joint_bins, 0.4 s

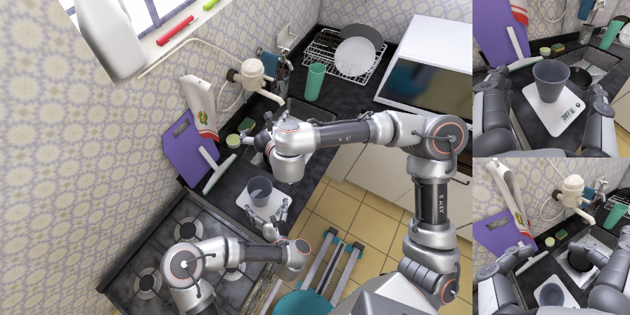R joints 138 24 -108 95 -112 80 -7, 659 -138 464, 88 -22 -42, -24 -97 0, 50, tips 0 -35 130, 23 103 129, 0 33 132, -23 102 129. L joints 109 4 -106 128 -152 93 25, 501 -64 194, 90 -31 -31, -33 -95 0, 126, tips 0 76 145, 23 -74 146, 0 -74 147, -23 -74 146. Torso joints 716. Base. Camera 251 137 1070, 49 -22 -84, -53 -84 -9

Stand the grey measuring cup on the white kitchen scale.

128 128 128 128 128 128 128 101 128 128 128 128 128 128 128 128 128 128 128 128 137 133 140 134 142 129 123 254 128 128 128 128 128 128 128 128 128 128 128 128 128 128 128 128
